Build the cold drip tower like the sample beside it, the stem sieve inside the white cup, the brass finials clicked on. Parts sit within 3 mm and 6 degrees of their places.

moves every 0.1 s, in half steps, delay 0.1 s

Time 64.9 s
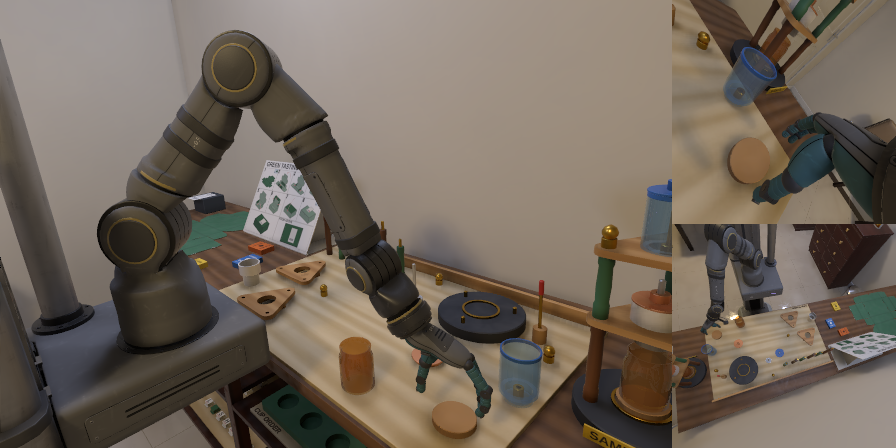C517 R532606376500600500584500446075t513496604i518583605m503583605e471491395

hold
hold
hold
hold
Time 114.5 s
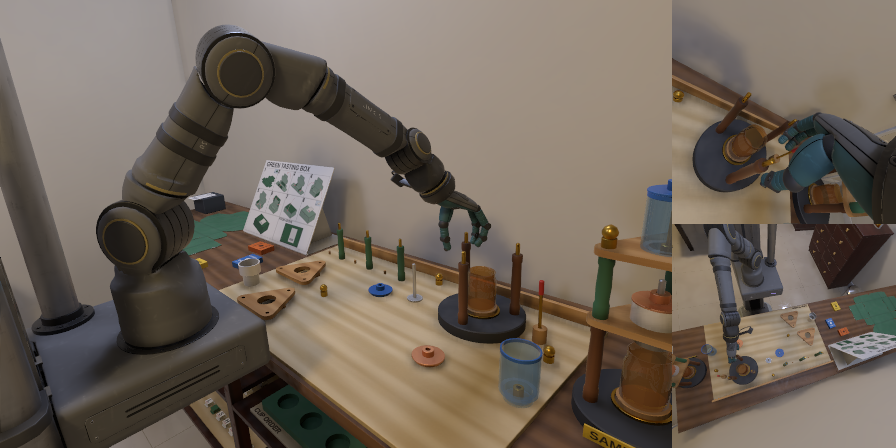C517 R554572438502600501597498524045t512511605i518568605m503568605e468489393

R438484586499458502500
R423490604499454502500e495496498
R417496612500452500500m500499500
R413500617500452500500
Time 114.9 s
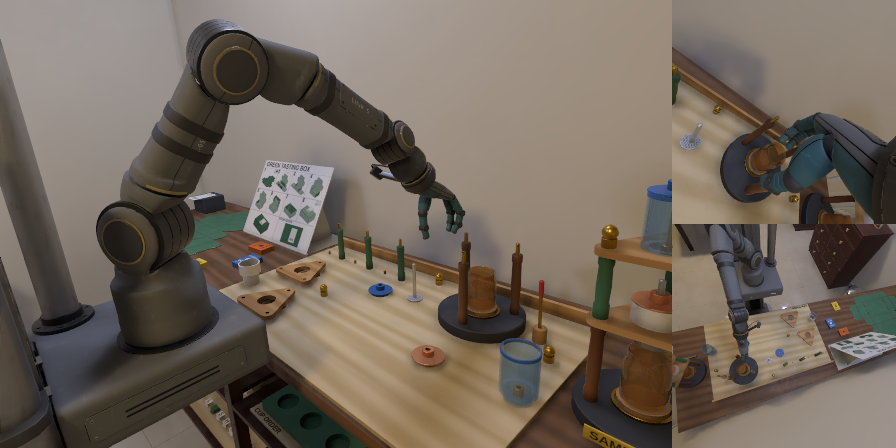C517 R544568451501600501589499545049t512509605i518570605m503570605e467487393

R409502615500452500500
R405502615499452502500
R401500609501452503500
R394500604501452503500
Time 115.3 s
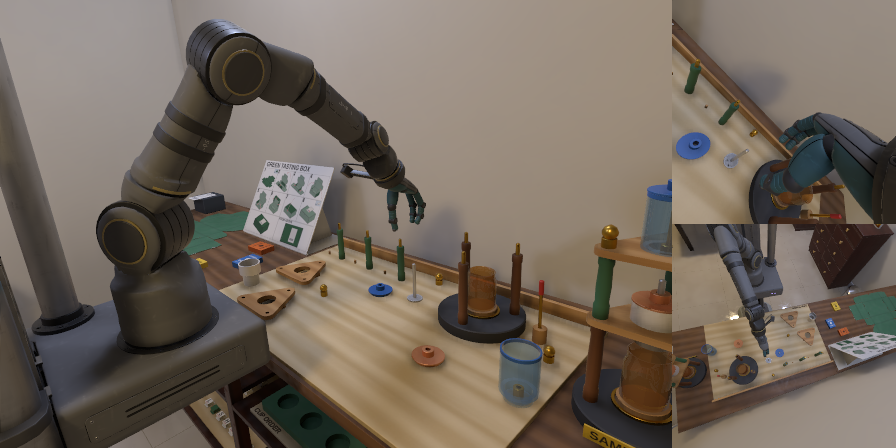C517 R530569469501600500575499567048t512509605i518570605m503570605e467487395

R387508592502452501500e506504511
R380518578500452500500e506504511
R374532562500452500500
R371544548500452500500
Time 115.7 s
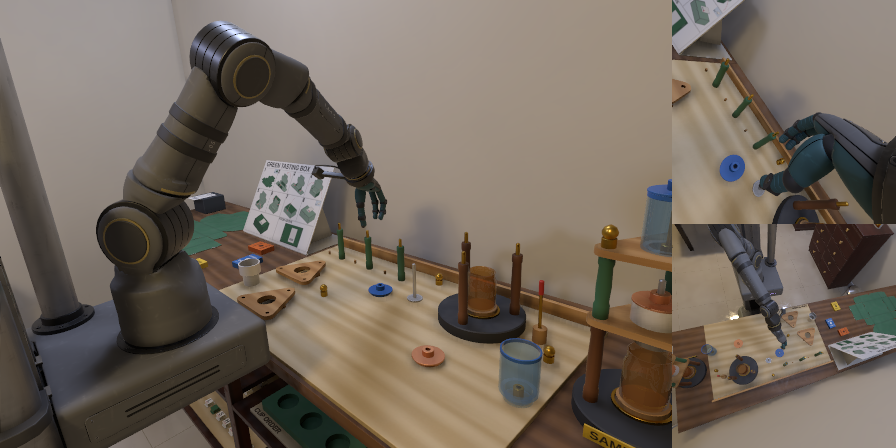C517 R512570483501600501555499584048t512509605i518570605m503570605e467488397

R370554536500452500500
R370562525499452502500
R371566519499454502500
R372570513499454502500
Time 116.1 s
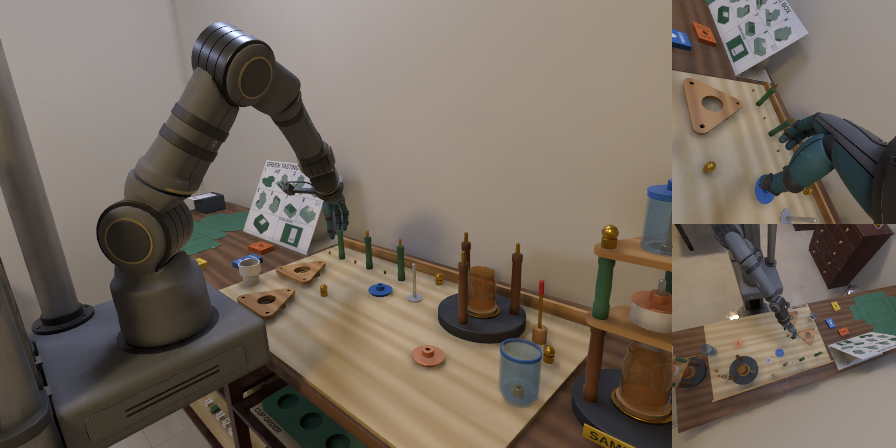C517 R494577489501600501535499594048t512509605i518570605m503570605e467488400

R373574509500456500500
R373576505499456502500
R374578503499456502500
R379576501499458502500
